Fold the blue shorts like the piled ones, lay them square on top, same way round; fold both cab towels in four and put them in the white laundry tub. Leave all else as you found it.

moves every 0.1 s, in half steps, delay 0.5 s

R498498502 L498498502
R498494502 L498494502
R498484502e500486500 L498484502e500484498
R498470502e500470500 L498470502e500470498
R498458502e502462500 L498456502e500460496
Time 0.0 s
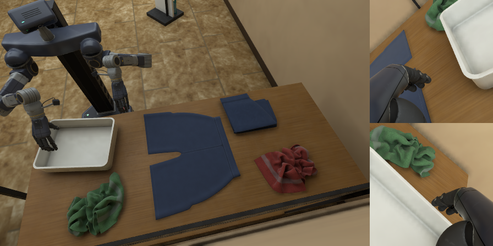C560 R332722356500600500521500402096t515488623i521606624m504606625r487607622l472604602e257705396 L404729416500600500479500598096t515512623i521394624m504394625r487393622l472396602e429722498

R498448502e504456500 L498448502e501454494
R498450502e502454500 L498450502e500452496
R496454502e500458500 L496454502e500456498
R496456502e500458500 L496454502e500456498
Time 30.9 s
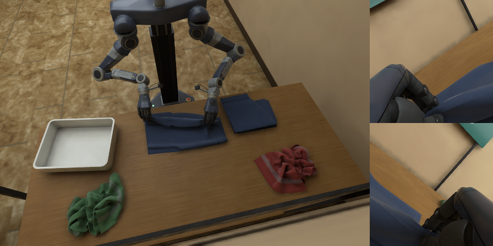C560 R442749403506584445513445417000t516535625i522550626m503549626r488547622l472549609e361732477 L525751398481584450506552585000t516467623i521452625m504454625r488453621l473451610e579721512

hold
hold
hold
hold
hold
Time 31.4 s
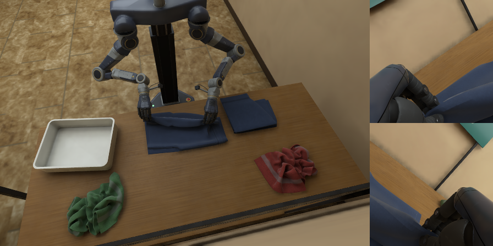C560 R442749403505584446513445417000t516535625i522550626m503549626r488547622l472549609e361732477 L525751398481584449506553585000t516467623i521452625m504454625r488453621l473451610e579722513

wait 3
R504480482 L501490488502498502500
R507462460502500500500e516496457 L504480476502494504500
R510458453e515488445 L506476472502492504500
R510458453502498502500 L506476472502492504500
R510456455502498502500 L506476474502492504500
R510456457502498502500 L506476474502492504500
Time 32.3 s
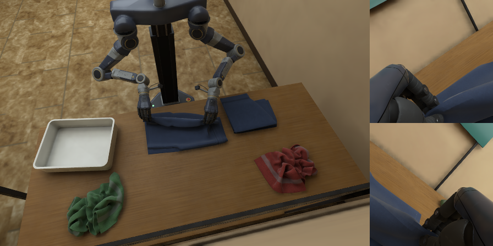C560 R442749402505584446513445417000t516535625i522550626m503549626r488547622l472549609e361731477 L525750397481584449506553585000t516467623i521452625m504454625r488453621l473451610e579722513

R510456457502498502500 L506476474502492504500
R510456455502498500500 L506476474502492504500
R510458455502498500500e512460451 L506476474500492504500e500484472
R510456457502498502500e512456451 L508476475500492504500e499484470
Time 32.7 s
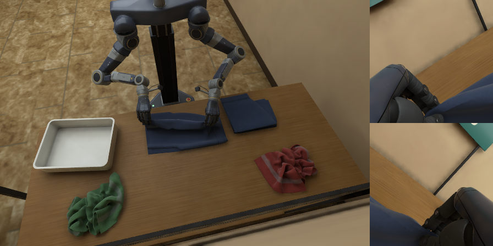C560 R444740391505585448514447416000t516535625i522550626m503549626r488547622l472549609e364729466 L527746391480584450499551586000t516467623i521452625m504454625r488453621l473451610e579720507

R510456457502498502500e516458455 L506476474501492506500
R510456455502498500500e517460459 L506476474501492506500
R510456455502500500500e517460463 L506476474502492504500
R510456457502500502500 L506478474502492504500
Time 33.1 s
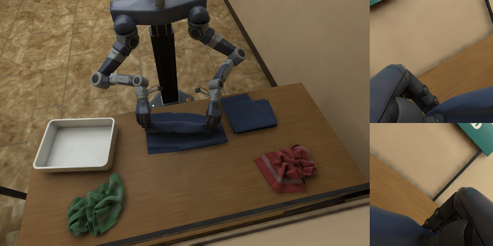C560 R447731381505586450516450415000t516535625i522550626m503549626r488547622l472549609e368723455 L528741384480584450492549587000t516467623i521452625m504454625r488453621l473451610e578718500

R508458456502498502500 L504476474502492504500
R508458454502498500500 L506476474502492504500
R510456455502498500500 L506476474502492504500
R509458461502498502500 L504478476502494504500
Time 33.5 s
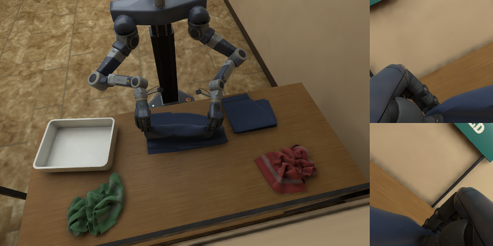C560 R449721370504588452517452414000t516535625i522550626m503549626r488547622l472549609e370713445 L530736378480584450485548586000t516467623i521452625m504453625r488453621l473451610e578715494

R506474476 L503486486500496502500
R501490494
hold
hold
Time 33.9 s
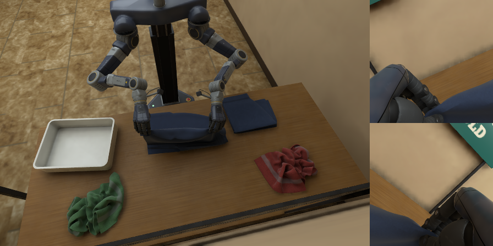C560 R451713361504589454519454413000t516535625i522550626m503549626r488547622l472549609e375705438 L531731373480584450479546586000t516467623i521452625m504453625r488453621l473451610e577712488

hold
hold
R500500502
hold
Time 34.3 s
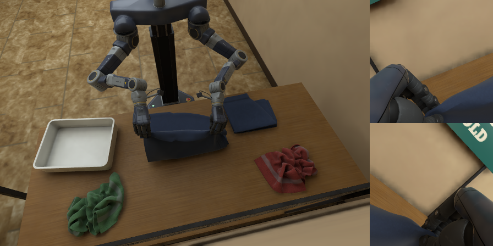C560 R452708355503589455520455413000t516535625i522550626m503549626r488547622l472549609e378700434 L532729369480584450475545586000t516467623i521452625m504453625r488453621l473451610e576710485

R500500504
hold
hold
hold
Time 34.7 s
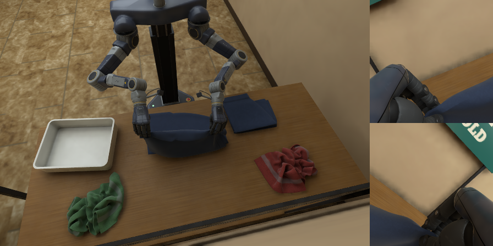C560 R452708355503589455520455413000t516535625i522550626m503549626r488547622l472549609e378700434 L532729369480584450475545586000t516467623i521452625m504453625r488453621l473451610e576710485

hold
hold
hold
hold
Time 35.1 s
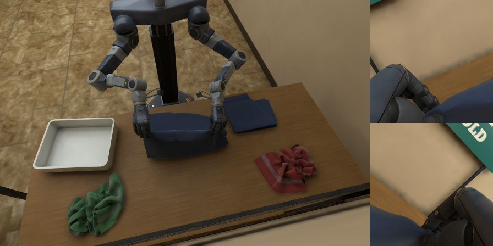C560 R452708355503589455520455413000t516535625i522550626m503549626r488547622l472549609e378701434 L532729369480584450475545586000t516467623i521452625m504453625r488453621l473451610e576710485

hold
hold
hold
hold
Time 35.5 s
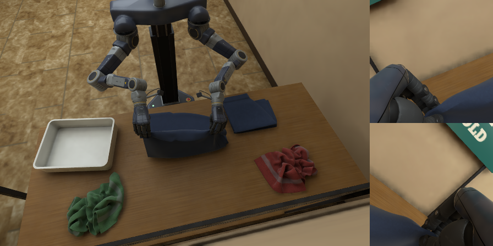C560 R452708355503589455520455413000t516535625i522550626m503549626r488547622l472549609e378701434 L532729369480584450475545586000t516467623i521452625m504453625r488453621l473451610e576710485

hold
hold
hold
hold
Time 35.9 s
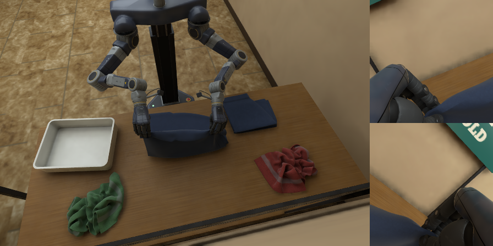C560 R452708355503589455520455413000t516535625i522550626m503549626r488547622l472549609e378701434 L532729369480584450475545586000t516467623i521452625m504453625r488453621l473451610e576710485

hold
hold
hold
hold
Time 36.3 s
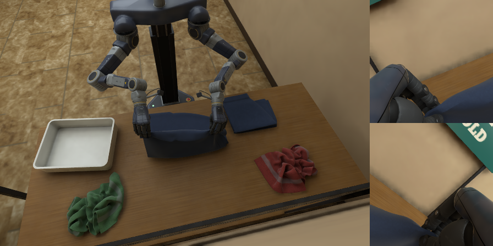C560 R452708355503589455520455413000t516535625i522550626m503549626r488547622l472549609e378701434 L532729369480584450475545586000t516467623i521452625m504453625r488453621l473451610e576710485

hold
hold
hold
hold
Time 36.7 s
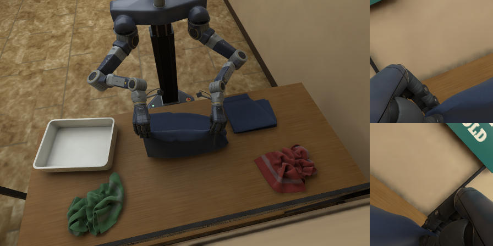C560 R452708355503589455520455413000t516535625i522550626m503549626r488547622l472549609e378701434 L532729369480584450475545586000t516467623i521452625m504453625r488453621l473451610e576710485

hold
hold
hold
hold
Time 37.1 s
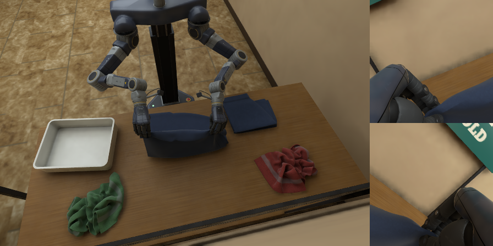C560 R452708355503589455520455413000t516535625i522550626m503549626r488547622l472549609e378701434 L532729369480584450475545586000t516467623i521452625m504453625r488453621l473451610e576710485

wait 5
R496500522e492496503 L496490520500502500500
R491502539 L491484537498504500500
R488506547 L490492541498506500500
R490512547498502498500 L493504534498506498500e510502523
R490522543 L494510528498506498500
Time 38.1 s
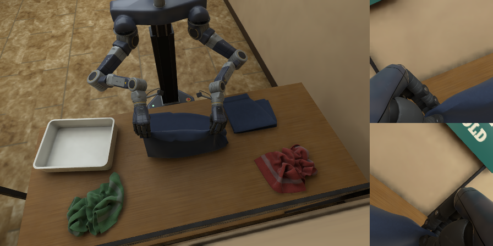C560 R452708355503589455520455413000t516535625i522550626m503549626r488547622l472549609e378701434 L532729369480584450475545586000t516467623i521452625m504453625r488453621l473451610e576710485

R490528541498500500500 L494512528498508498500
R490524545498500500500 L494514528498508498500
R490518549498502500500e484518521 L494514528498506498500
R490518549498502500500e484518521 L494516528498506498500
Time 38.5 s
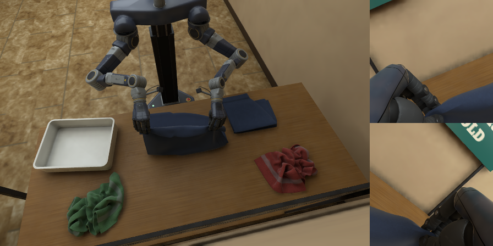C560 R451709362503589454520455413000t516535625i522550626m503549626r488547622l472549609e374702437 L531727375479584450478546586000t516467623i521452625m504453625r488453621l473451610e578711489

R488522547498502498500e486524525 L494516526498506496500
R488526545e486526527 L494516526498506496500
R490526543498502500500e488526527 L494520526500508498500
R490528543e490526529 L494520524498508498500
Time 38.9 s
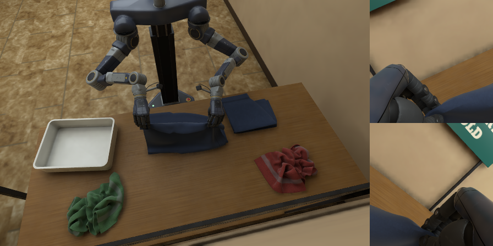C560 R449714370504588453519453414000t516535625i522550626m503549626r488547622l472549609e371708442 L529730380478584450482547586000t516467623i521452625m504453625r488453621l473451610e579713495

R490530541498502500500e489528531 L496520522498506496500
R491532539e489530533 L494520522498506496500
R493534538498500498500e489528537 L494520520498506496500
R493536536498500498500e489526539 L496524520499506494500
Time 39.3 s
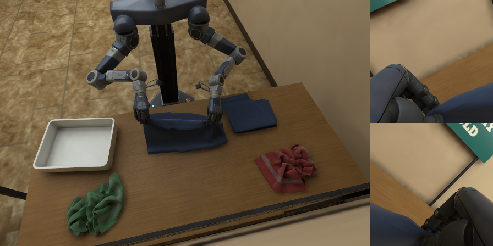C560 R447718380504587451517451414000t516535625i522550626m503549626r488547622l472549609e367713448 L528733386478583449487549586000t516467623i521452625m504453625r488453621l473451610e580716500

R493534534498502498500e491524537 L494522518499506494500
R494520522 L497512512
R497506508
hold
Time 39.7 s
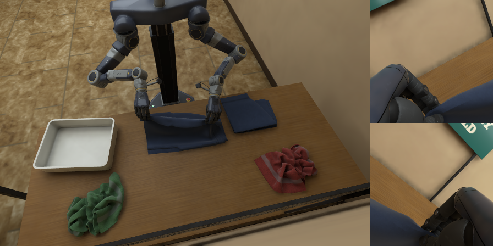C560 R445725389504586449516450415000t516535625i522550626m503549626r488547622l472549609e365720455 L527738390478583449493550586000t516467623i521452625m504453625r488453621l473451610e580718505

hold
hold
R500498502
hold
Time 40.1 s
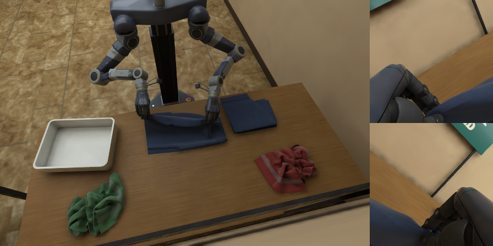C560 R443733397505585448514448416000t516535625i522550626m503549626r488547622l472549609e363725463 L526743394479584449499552586000t516467623i521452625m504453625r488453621l473451610e579720509

hold
R495518514498500500500 L497512508498504498500
R494536526 L497522514499506494500
R493542530496502498500 L497526516499506494500
R494546528 L495526516499506494500
R494548524498502498500e489510535 L497528514499506494500
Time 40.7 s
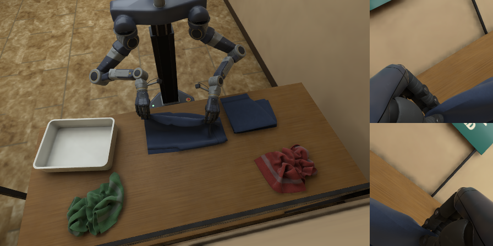C560 R444733397505585448514448416000t516535625i522550626m503549626r488547622l472549609e363725463 L526743394479584450499551586000t516467623i521452625m504453625r488453621l473451610e579720509

R494550522498500498500e490504529 L497528512499504492500
R494550520498500498500e492504527 L495530510499504492500
R497550516498502498500e496506524 L497528512499506492500
R497542514498502498500 L499524514497506490500
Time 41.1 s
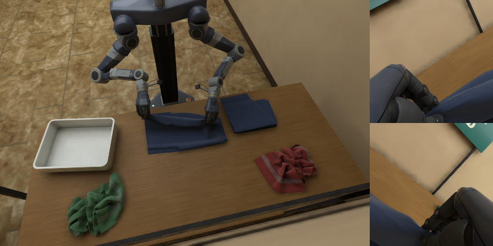C560 R443740401505584447514447417000t516535625i522550626m503549626r488547622l472549609e361728470 L526747396479584449503552585000t516467623i521452625m504454625r488453621l473451610e579721511

R495534512498500498500 L499520516497506490500
R495528508498500498500 L499518514497504490500
R498524504498500498500 L499516508499504492500
R500514502 L498510504500502496500
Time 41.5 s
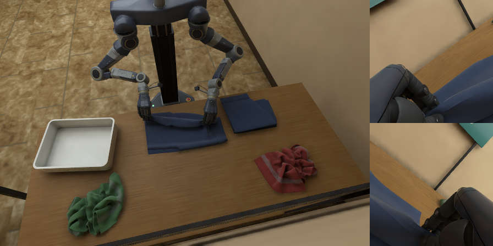C560 R441751405506583445512445417000t516535625i522550626m503549626r488547622l472549609e359730477 L525754399482584449510553584000t516467623i521452625m504453625r488453621l473451610e577724514

hold
hold
hold
hold
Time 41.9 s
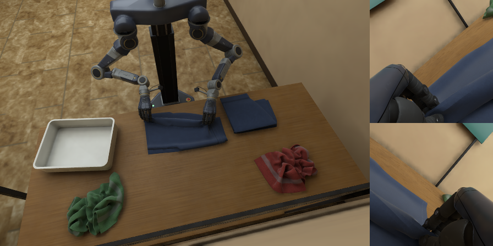C560 R441758407506582444511443418000t516535625i522550626m503549626r488547622l472549609e359730481 L525759401486584448516554583000t516467623i521452625m504454625r488453621l473451610e576726517

L500500502
hold
L502502502
hold
hold
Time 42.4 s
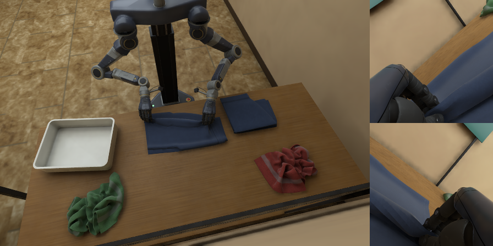C560 R441761407507582443510443419000t516535625i522550626m503549626r488547622l472549609e359730481 L525760402488585448519553582000t516467623i521452625m504454625r488453621l473451610e576726517

L500498500
hold
Rt503534484i497481491m501491494r500502500l500502500 L500498502t502471487i498516492m500507496r500497501l499498500
R500498502504500500500t501516493i499500499m500506499r500507500l498509501 L500496504502500498500t500487495i500500498m500493499r500492501l498492501
R500496504506500501500t499493499i499516500m501516500r499523500l499521501 L500494504504500498500t499506500i500484501m500480501r498474502l498479501
R498494504506500501500t499483500i499521499m501523500l500522500 L500494502506500499500t499515501i500476500m501475501r498477500l500478500
R498492504506500501500t498478501i499520499m502515499r500517500 L498494502506500499500t499519502i499477500m501481500r501484499l501485499
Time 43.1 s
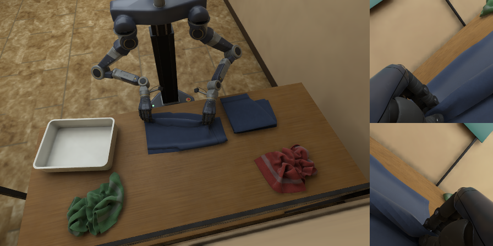C560 R441761407507582443510443419000t516535625i522550626m503549626r488547622l472549609e359730481 L525761402488585448519553582000t516467623i521452625m504454625r488453621l473451610e576726517

R500492504506500501500t499487500i500512499m501511499r501509499l501508499 L498494504504500498500t499511502i500487500m501489500r502494498l501493499
R500494504506500501500t500496500i500504500m501505500l501504499 L499494506504500498500t500503501i500496500m500496500r501497499l501495499
R498494504506500501500 L500494504506500499500t500499500
R498494504506500501500i500499500 L500494504506502499500i500501500
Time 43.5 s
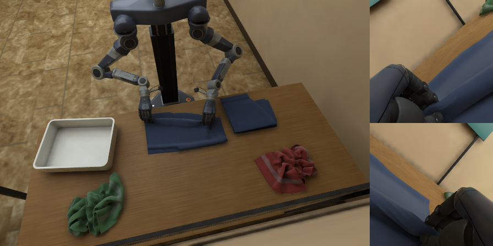C560 R441761408507584445511445417002t517538623i521556626m503556626r487556622l470559611e359730481 L525760402489586450519552583003t516465622i521447625m503445625r487443623l471442611e577725517

R500494502506500502500 L500494504506500499500
R500494504506500502500 L499496506506500499500
R497496510510500501500 L499496510506500499500
R495496512512502501500 L501496512508500499500e515468487
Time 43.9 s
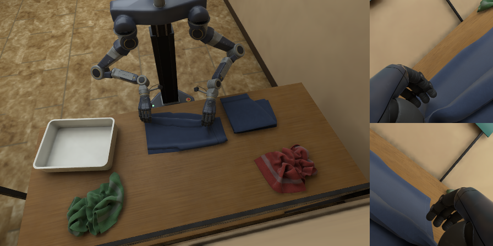C560 R441759408507586450511449415040t515519624i521575625m504573625r488574621l472575609e358730480 L525759403490588453519548586041t515482625i521425625m504426625r488426621l472426610e579721514

R497496514514500501500 L503494512508500499500
R499496510510500501500 L503496508506500499500
L499498506
hold
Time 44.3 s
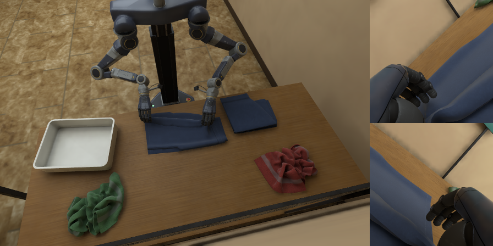C560 R441759409506589454511454412040t515519624i521574625m504574625r488575621l472576609e359729479 L525758403490590458520543588039t515480624i521426625m504426625r487425621l472424609e582717512

hold
hold
hold
hold
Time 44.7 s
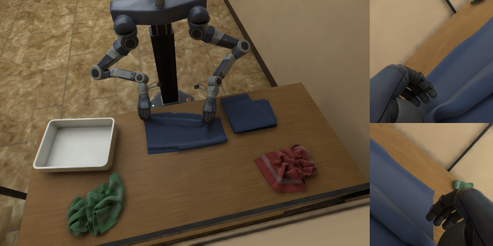C560 R440758411505592462511462408040t515519624i521574625m504574625r488575621l472576609e359729477 L526758406492592463521538590039t515480624i521426625m504426625r487425621l472424609e584711510

L500498500
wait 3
R504492502508502501500t500491500i500509500m500509500r500509500l500510500 L494492501508498499500t500508500i500491500m500492500r500492500l500492500
R510484501516506501500t500483500i500517500m500517500r500516501l500517499 L490484499516496497500t500517500i500483500m500483500r500484500l501486500
R512482499518506502500t500476500i500524500m500524500r500521500l500521496 L490482497518496496500t500524500i500477500m500480500r501483500l500482497
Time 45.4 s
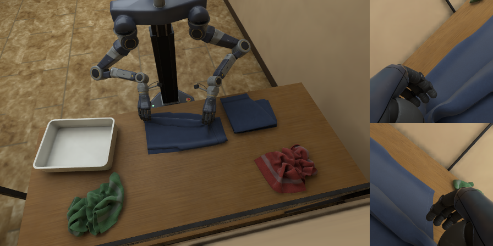C560 R440758411505592462511462408040t515519624i521574625m504574625r488575621l472576609e359729477 L526758406492593463521538590039t515480624i521426625m504426625r487425621l472424609e584711510

R512484499518506502500t500479500i500521500m500523500r500520500l500517493 L492484497518496496500t500522499i500479499m500476499r500476500l500484494
R512484501518506502500t500485498l500509495 L492484499516496497500t500516498l499487494
R512484501518506502500i500506499r500508500l500507496 L492484499516496497500l499490495
R512490501514506501500r500505500 L492490501514496497500i500497499m500497500
